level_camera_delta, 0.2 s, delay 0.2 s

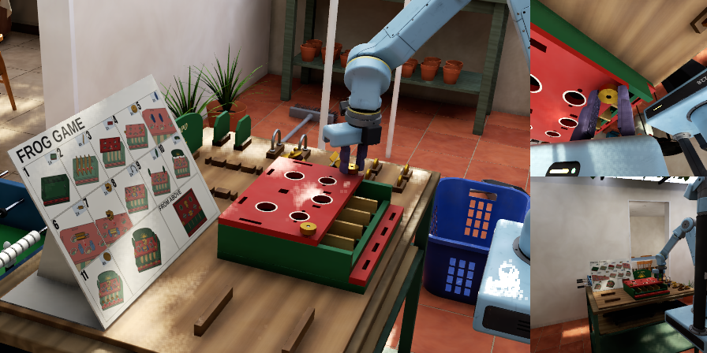R 214 616 1412, -1 100 1, 89 0 46, 26. Camera 730, 2 42 91, 100 -5 0

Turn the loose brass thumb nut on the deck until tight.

R500501497500527500475
